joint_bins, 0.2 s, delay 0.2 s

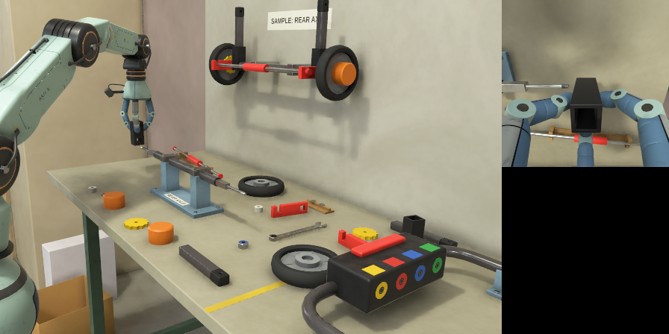R joints -43 41 48 -8 83 -16, 465 419 161, 0 0 -100, 51 86 0, 26, tips 0 -22 146, 21 12 145, -15 9 145. Torso joints 157. Base. Camera -126 -966 422, 58 77 -25, 80 -60 2

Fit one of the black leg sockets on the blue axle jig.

131 126 136 129 123 126 20 128 128 128 128 128 128 128 128 128 128 128 128 128
